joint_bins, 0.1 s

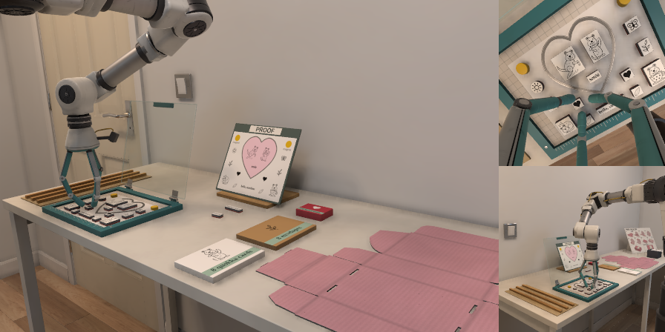R joints 83 60 -119 116 -110 61 89, 348 -239 33, 0 0 -100, -89 45 0, 26, tips 0 -19 200, 17 10 199, -17 10 199. Torso joints 498. Base. Camera -887 -423 394, 95 -20 -23, -22 -98 -4

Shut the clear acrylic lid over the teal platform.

137 136 128 135 134 135 115 38 128 128 128 128 128 128 128 128 128 128 128 128 128
